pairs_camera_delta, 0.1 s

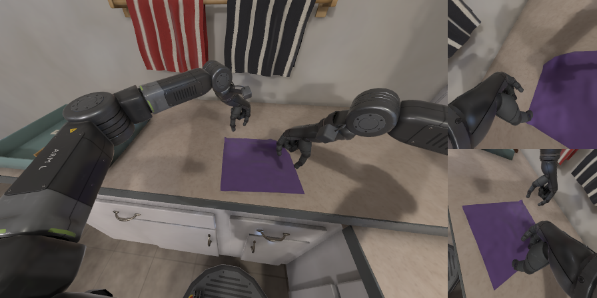R 200 29 465, -5 77 64, -55 -55 63, 32, tips 15 14 125, 15 79 126, 6 43 74, -10 40 66, -22 39 59. L 63 -95 600, -2 78 62, -73 42 -54, 32, tips 15 -14 124, 15 -79 125, 6 -43 74, -10 -40 66, -22 -39 60. Base. Head 8 42. Camera 429, -1 -72 -69

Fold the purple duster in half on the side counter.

R: position x=-13 y=+10 z=-7 rotation rx=+0.9 ry=-5.8 rz=-6.2 grip=+1 thumb thumb_x=+0 thumb_y=+0 thumb_z=+0 index index_x=+0 index_y=+0 index_z=+0 middle middle_x=+0 middle_y=+0 middle_z=+0 ring ring_x=+0 ring_y=+0 ring_z=+0 little little_x=+1 little_y=+0 little_z=-1 | L: position x=+10 y=-1 z=+1 rotation rx=+1.5 ry=+4.3 rz=+4.2 grip=+1 thumb thumb_x=+0 thumb_y=+0 thumb_z=+0 index index_x=+0 index_y=+0 index_z=+0 middle middle_x=+0 middle_y=+0 middle_z=+0 ring ring_x=+0 ring_y=+0 ring_z=+0 little little_x=+0 little_y=+0 little_z=+0 | base forward=+0 left=+0 turn_left=+0.0
